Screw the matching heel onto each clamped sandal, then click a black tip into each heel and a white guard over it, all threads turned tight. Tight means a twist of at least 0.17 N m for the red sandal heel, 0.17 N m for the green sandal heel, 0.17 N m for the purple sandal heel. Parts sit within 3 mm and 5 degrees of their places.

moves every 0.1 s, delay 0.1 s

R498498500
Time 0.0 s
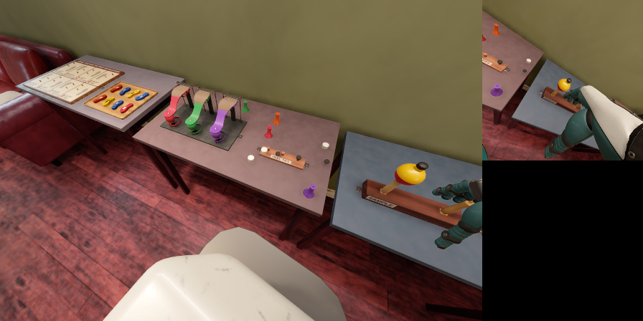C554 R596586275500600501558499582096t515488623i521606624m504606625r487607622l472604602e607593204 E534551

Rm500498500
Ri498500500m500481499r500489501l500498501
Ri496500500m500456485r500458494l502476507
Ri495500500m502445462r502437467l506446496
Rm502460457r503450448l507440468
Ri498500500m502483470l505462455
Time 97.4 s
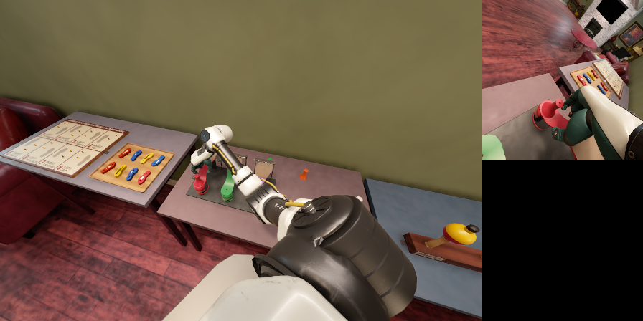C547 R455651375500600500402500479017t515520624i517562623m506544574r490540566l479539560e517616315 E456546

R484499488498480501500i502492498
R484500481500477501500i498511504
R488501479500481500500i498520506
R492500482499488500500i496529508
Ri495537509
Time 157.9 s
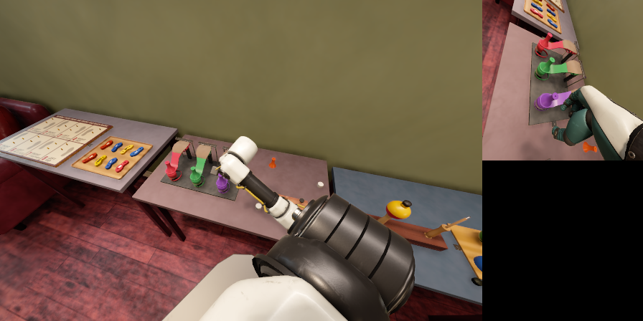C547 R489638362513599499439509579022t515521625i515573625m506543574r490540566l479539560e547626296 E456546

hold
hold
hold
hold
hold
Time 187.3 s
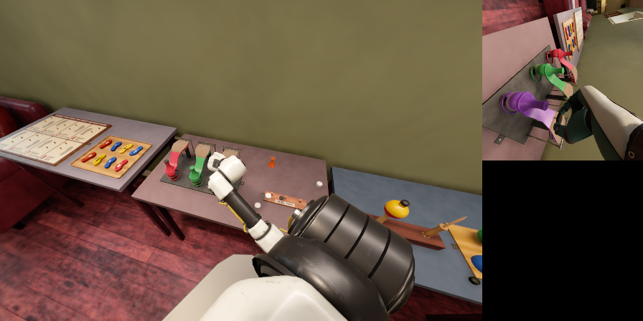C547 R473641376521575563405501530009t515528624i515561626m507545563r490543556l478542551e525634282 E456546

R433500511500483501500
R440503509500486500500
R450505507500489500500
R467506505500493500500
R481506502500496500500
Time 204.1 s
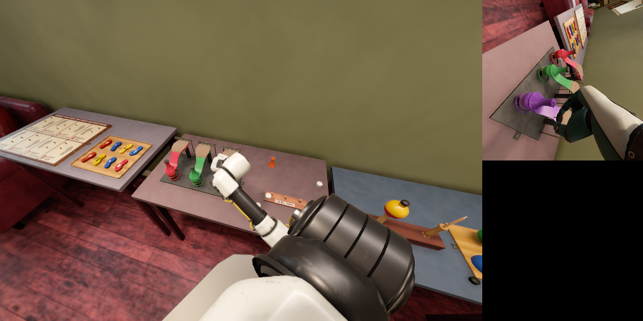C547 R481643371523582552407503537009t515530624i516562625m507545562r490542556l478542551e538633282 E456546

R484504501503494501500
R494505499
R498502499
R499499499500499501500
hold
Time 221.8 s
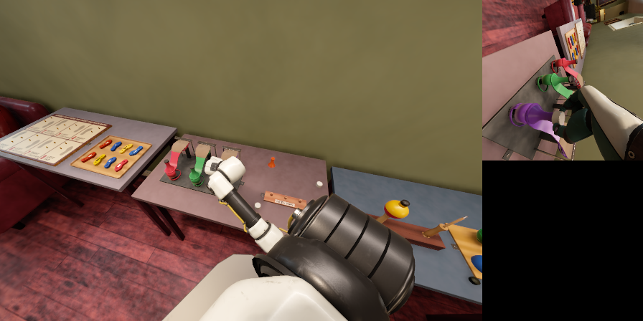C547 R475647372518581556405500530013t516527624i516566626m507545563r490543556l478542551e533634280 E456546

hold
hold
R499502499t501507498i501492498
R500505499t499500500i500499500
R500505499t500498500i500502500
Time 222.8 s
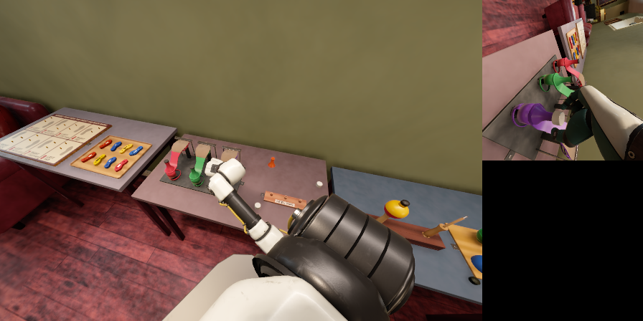C547 R475649372518581556405500530028t516517624i516577626m507544567r490542559l478540554e533634279 E456546

R500492499m499500505r500498505l501498503
R501486499r500499505
R507485497m500500502r500500502l500500502
R513488496r500500502
R517494494l500500501
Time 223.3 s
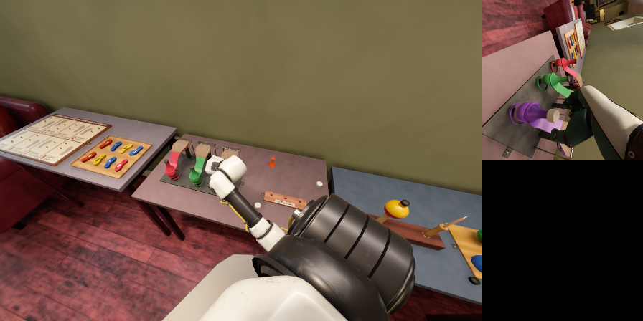C547 R478645371518581556405500530028t515517624i516577626m506544574r490540565l479539558e537634281 E456546

R516498495l500500501
R510503496l500500501
R504506498
R499509499
R499510499i500499500
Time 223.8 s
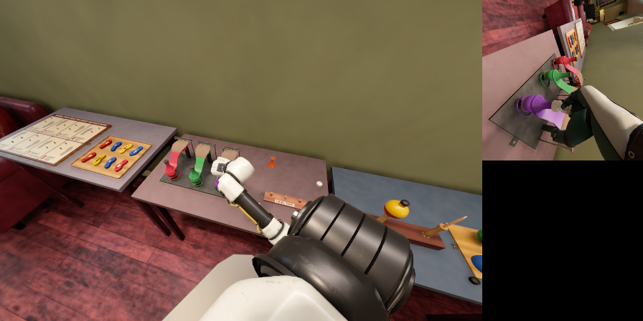C547 R482646370517581556405499530028t515517624i515577626m506544574r490540566l478539559e544632281 E456546

R500514499
R500517500
R500519500498500498500
R500520500i502500500
R501520500
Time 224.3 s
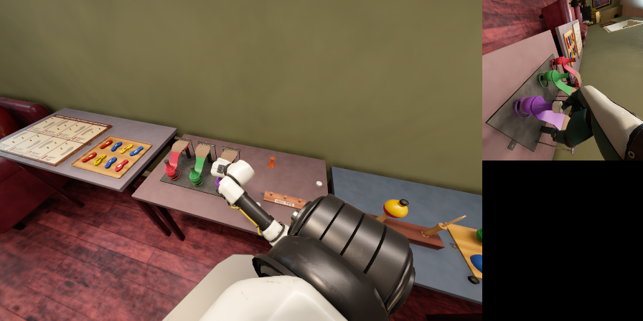C547 R481647371515579559405496529028t515517624i514576625m506544574r490540566l478539559e544633280 E456546

Ri503501501
hold
hold
R502513499
R503506499i504502502
R508495497495502495500
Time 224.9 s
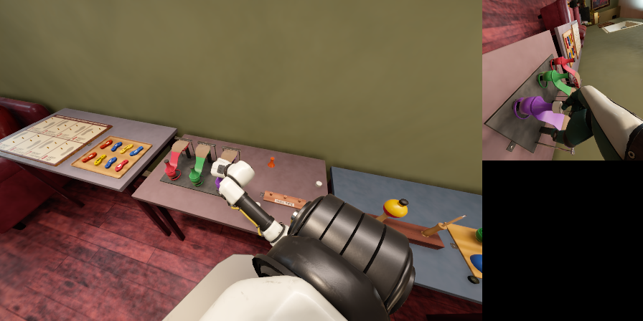C547 R481647371515579559405496529028t515517624i514577625m506544574r490540566l478539559e545633280 E456546

R517488494496505495500
R534496487498510496500i504498500
R548511480499515498500i500498499
R554530476500516500500i498499499
R552540476501514500500
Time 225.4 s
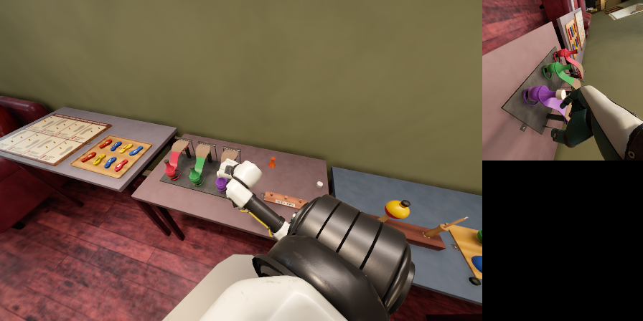C547 R496648364526581552410501543028t515517624i518577626m506544574r490540566l478539559e562627274 E456546

R546548476502509500500i498500500
R540551475501506500500
R532549476
R524542478
R515530484499500499500
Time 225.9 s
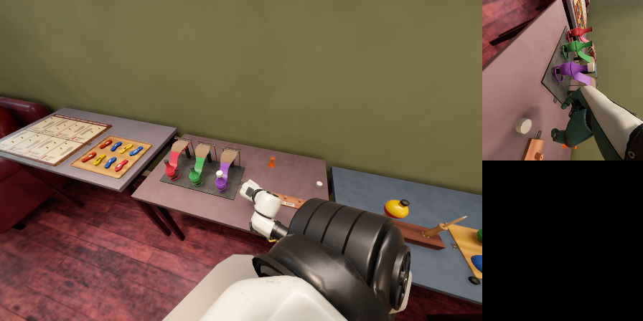C547 R515668354531581550416499554028t515517624i515577626m506544574r490540566l478539559e575620261 E456546

R509520489
R503509496
hold
hold
hold
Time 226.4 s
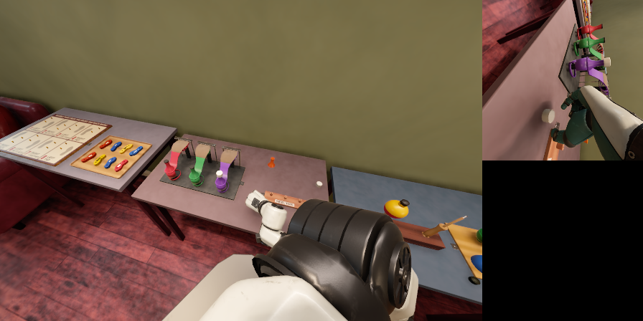C547 R520678349532581550416500554028t515517624i515577626m506544574r490540566l478539559e576619256 E456546

hold
hold
R498499500
R498499501
hold
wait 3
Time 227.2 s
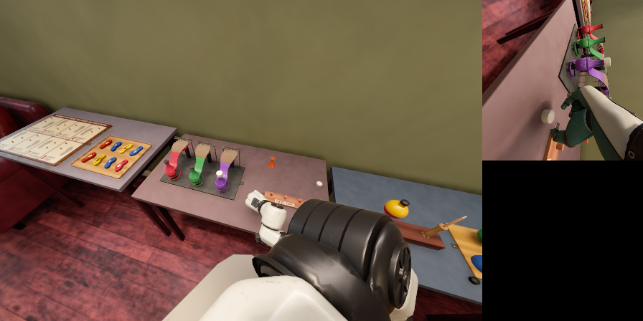C547 R519678349532581550416500554028t515517624i515577626m506544574r490540566l478539559e576619256 E456546

R498499500
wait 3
R499503500
R499507500
R499512500
R498514500
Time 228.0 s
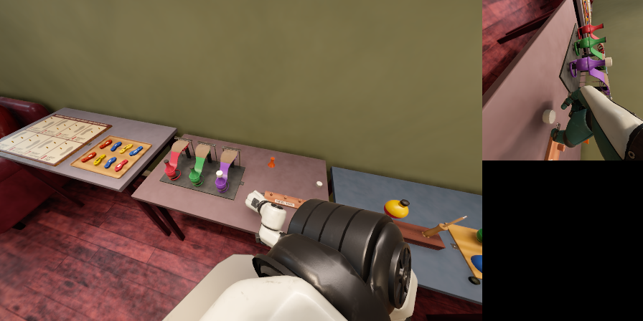C547 R519680349532581549416500554028t515517624i515577626m506544574r490540566l478539559e575620256 E456546

R498513500
R498510500
R499505500
hold
R499499500500499500500
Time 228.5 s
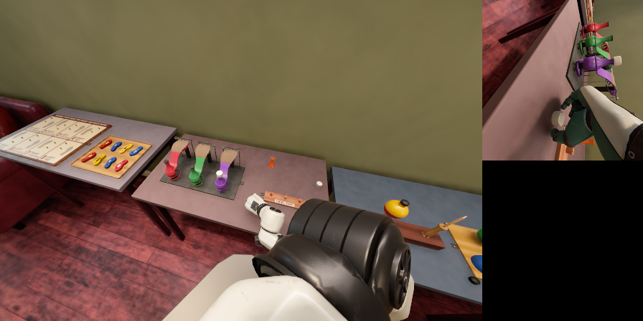C547 R519685349532581549416500554028t515517624i515577626m506544574r490540566l478539559e572622255 E456546

hold
hold
Rt500505500i500495500
hold
Rt500505500i500494500
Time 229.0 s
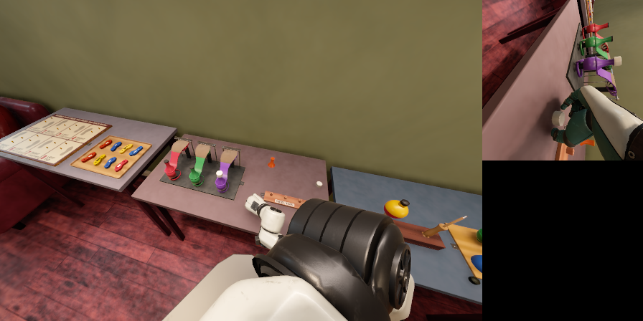C547 R519685349531581550415500553025t515519625i515574626m506544574r490540566l478539559e573621255 E456546

Rt500504500i500494500
Rt500504500i500494500
Rt500504500i500494500
Rt500505500i500494500
Rt500501500i500498500
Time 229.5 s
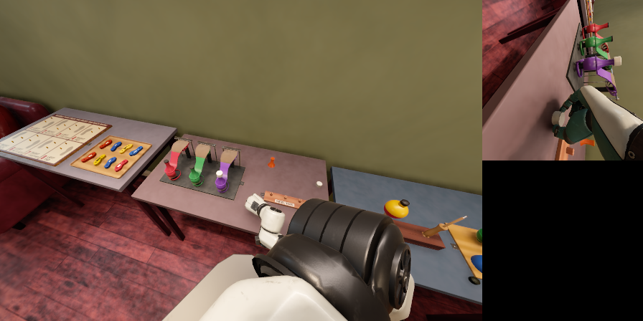C547 R519685349531581550415500553015t515525625i515567626m506544574r490540566l478539559e573621255 E456546

Rt500506498i501494498r500500499
Rt501511497i502488496m500500497r500500497l501501498
Rt501515496i502485495l501501497
Rm500500497r500500497
Rm500500497r500500497l501500498
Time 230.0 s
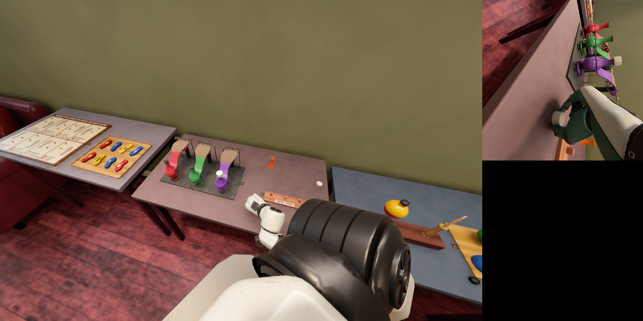C547 R519685349531581550415500553013t515526624i516565625m506544571r490540563l479540556e573621255 E456546

Rm500500497r500500497l500500498
Rm500500497r500500497l500500498
hold
Rm500500497r500501497l500501498
hold
R499496500m500500497r500501498l500501498
R499490500
R497477501500499500500m500501498r499501498l500501499
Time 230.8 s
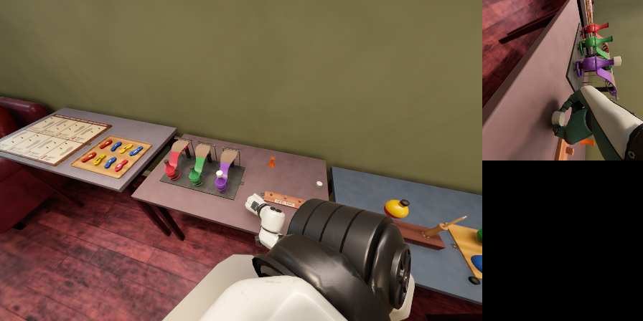C547 R519684349531581550415500553013t515526624i515565625m506544564r490541558l478541552e573621255 E456546

R493463501500497500500
R484450502500495500500
R473442504500493500500
R461440507500491500500
R452444511500490499500
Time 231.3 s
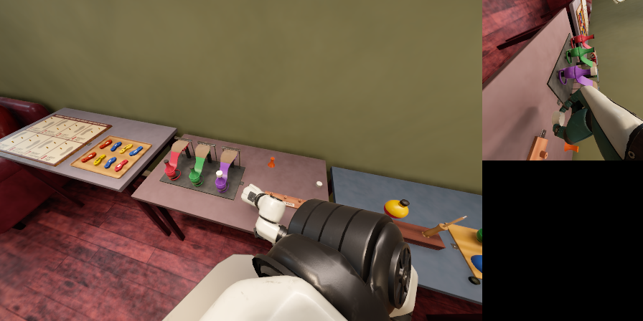C547 R510662351526581552411500545014t515526624i515565625m506545563r490542556l478542551e576619262 E456546

R445451514500489499500
R440458517500488500500
R437465520500487500500
R436472523500488500500
R434478527500488500500
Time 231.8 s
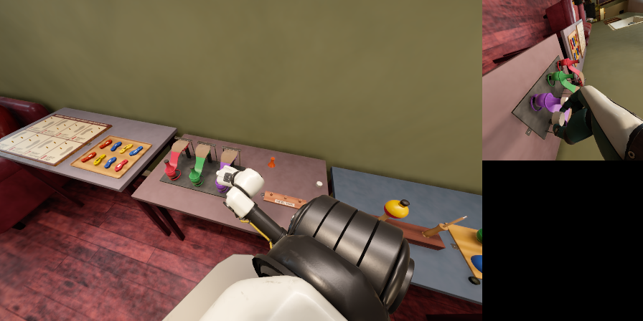C547 R483643360516581557404500527014t515526624i515565625m506545563r490542556l478542551e544634272 E456546

R434484529500488500500
R433490531500488500500
R435496533500489500500
R440501532500491501500
R449504531500493501500
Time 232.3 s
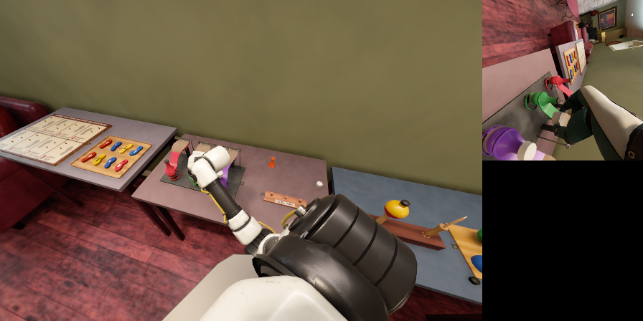C547 R455639374507581558401501511014t515526624i515565625m506545563r490542556l478542551e516632284 E456546

R461506524500495501500
R475506517501497500500
R487505508501498500500
R496502502
hold
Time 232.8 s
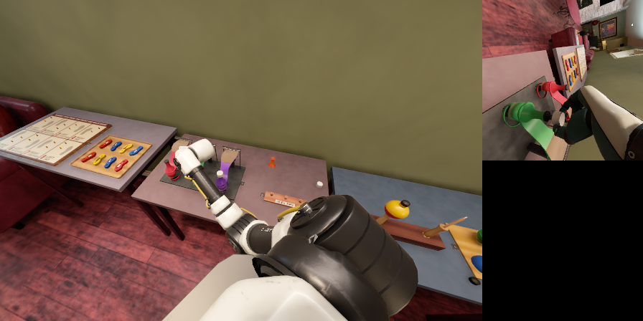C547 R441642384503581558400501504014t515526624i515565625m506545563r490542556l478542551e503626293 E456546

hold
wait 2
R501499498
hold
hold
R501498498
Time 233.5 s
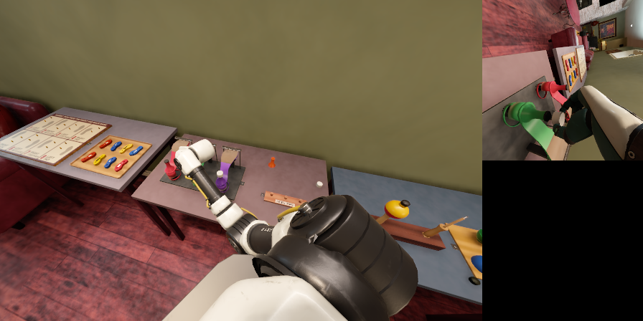C547 R441642384503581559400500504014t515526624i515565625m506545563r490542556l478542551e503626294 E456546

hold
hold
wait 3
R500501496
R500503495
R500505495
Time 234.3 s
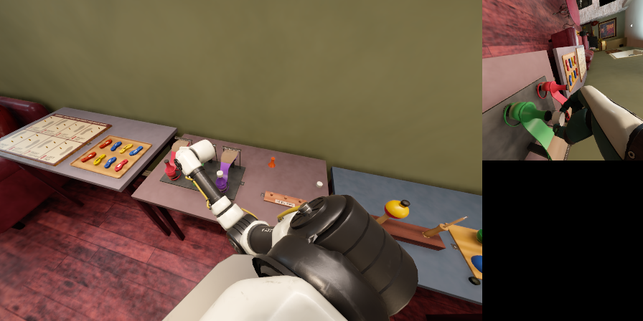C547 R441643383503581559400500504014t515526624i515565625m506545563r490542556l478542551e504627293 E456546

R500505497
R500506498
R500505498
R500505498
R500504499
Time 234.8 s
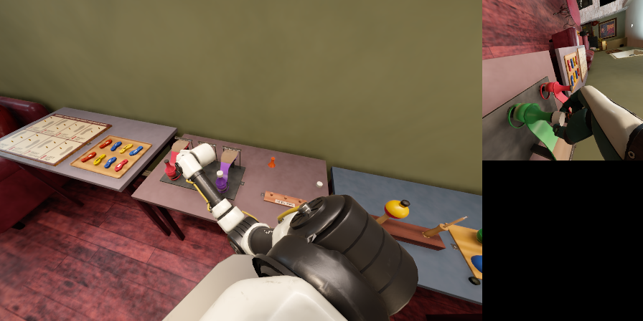C547 R441646382503581559400500504014t515526624i515565625m506545563r490542556l478542551e504628291 E456546

R500502499
hold
hold
hold
R500502499t501507498i501493498r500501500
R500505499t500501500i500499500r500500499
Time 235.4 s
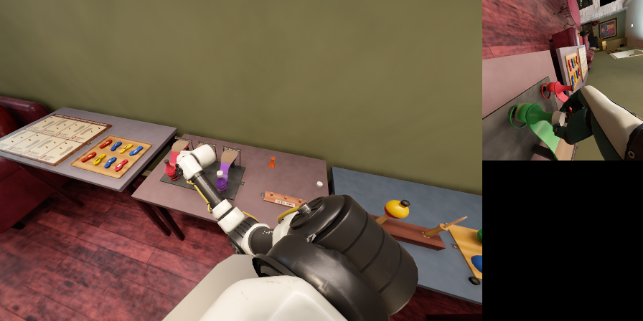C547 R441647382503581559400500504014t515526624i515565625m506545563r490542556l478542551e504628291 E456546

Rt500498500i500502500r500499500
R500501498t500496500i500504500r500499500
Rt500491500i500510500m500500502r500499502l500499501
Ri500510500m500500506r500499504l500498504
Rt500496500i500506500l500499503
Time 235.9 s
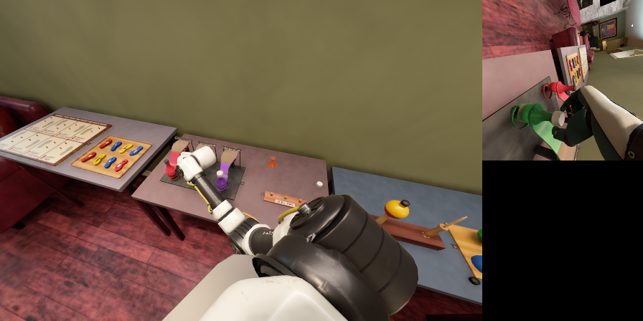C547 R441649382503581559400500504024t515519624i515573625m506545564r490541557l478541552e505628291 E456546

R500497499m500500506r500500506l501499506
R500492499m500499505
R502486499m500499504r500500504l501499504
R508484499m500499503r500500502
R515487499r500500502
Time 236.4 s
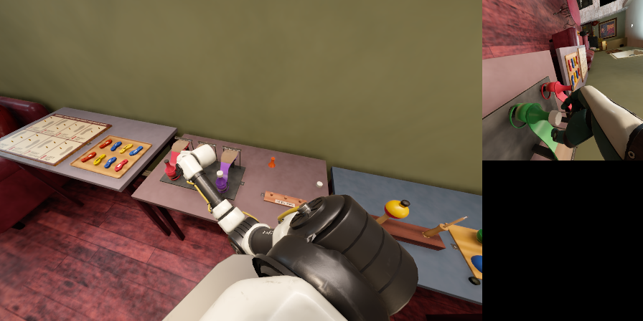C547 R442646382503581559400500504028t515517624i515576625m506544573r490540565l479539559e505628291 E456546

R518493499m500500501
R518498499
R511502498
R505506498
R500508498
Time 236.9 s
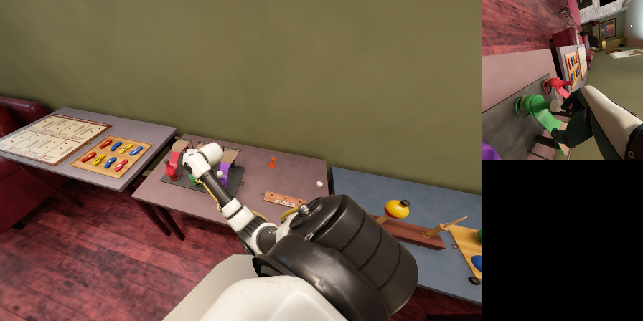C547 R449645382503581559400500504028t515517624i515576625m506543574r490540566l479539559e511629292 E456546

R499510499
R500514499
R500517499
R500519499
R500520499i502502501
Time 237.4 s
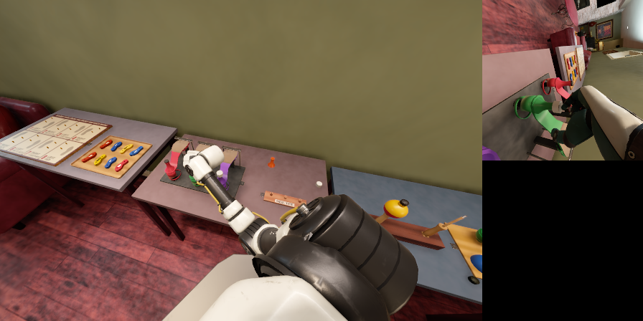C547 R448646383500580561400498504027t515517624i514575625m506543574r490540566l479539559e512630293 E456546

R500520499497500497500
hold
Ri503503502
hold
hold
R501513500i504504502
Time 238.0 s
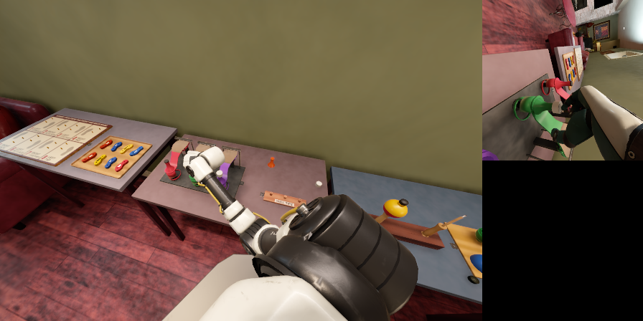C547 R447647384499579561400496504027t515517624i514575625m506543574r490540566l479539559e512630293 E456546

R501505500
R502489500497502495500i504504501
R507473500498504496500
R525464499500508497500
R547467498501512498500i499499499
